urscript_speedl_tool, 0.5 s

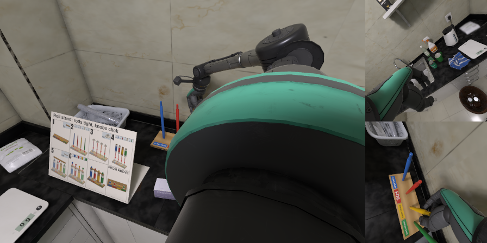R 55 484 671, 11 94 -32, -31 34 89, 11, tips 15 28 125, 15 66 126, 6 43 73, -10 40 65, -21 39 59. L -479 253 -180, 1 100 -1, 95 -1 -32, 30, tips 15 -24 125, 24 -69 126, 6 -69 126, -10 -41 66, -21 -39 59. Base. Head -63 38. Camera 1506, 0 62 78, 100 0 0

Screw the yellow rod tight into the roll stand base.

speedl(in_tool([0.004, 0.000, 0.001, -0.01, -0.73, -1.99]), a=5) # right
rq_move(227) # right
set_thumb([0.000, 0.000, 0.000]) # right
set_index([0.000, 0.000, 0.000]) # right
set_middle([0.000, 0.000, 0.000]) # right
set_ring([0.000, 0.000, 0.000]) # right
set_little([0.000, 0.000, 0.000]) # right
speedl(in_tool([0.000, 0.000, 0.000, 0.00, 0.00, 0.00]), a=5) # left
rq_move(176) # left
set_thumb([0.000, 0.000, 0.000]) # left
set_index([0.000, 0.000, 0.000]) # left
set_middle([0.000, 0.000, 0.000]) # left
set_ring([0.000, 0.000, 0.000]) # left
set_little([0.000, 0.000, 0.000]) # left
set_base([0.000, 0.000, 0.000])
set_head([0.00, 0.00])
